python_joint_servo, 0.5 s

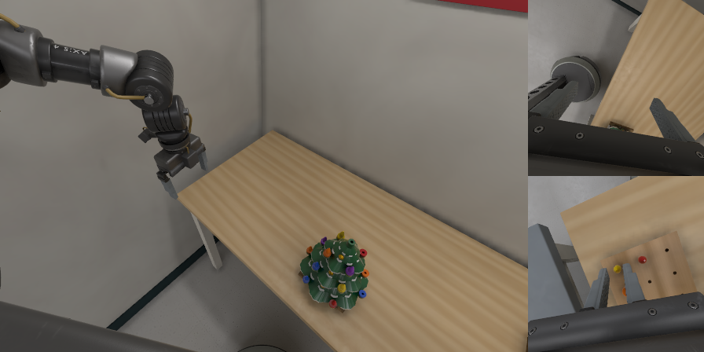R joints 48 83 -123 71 -32 26 -55, 97 -684 62, -26 22 -94, 65 76 0, 22. L joints 114 38 -126 110 -64 11 49, 500 300 338, 0 0 -100, 94 -34 0, 110. Torso joints 939. Base. Camera 127 16 813, 66 13 -74, 19 -98 0
right.servo_j([0.831, 1.443, -2.152, 1.245, -0.551, 0.445, -0.954])
right.gripper.move(0.022)
left.servo_j([1.989, 0.659, -2.199, 1.917, -1.121, 0.190, 0.848])
left.gripper.move(0.110)
torso.move(0.939)
base.move(0.000, 0.000, 0.000)

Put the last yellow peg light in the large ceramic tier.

right.servo_j([0.745, 1.363, -2.158, 1.161, -0.455, 0.483, -0.908])
right.gripper.move(0.008)
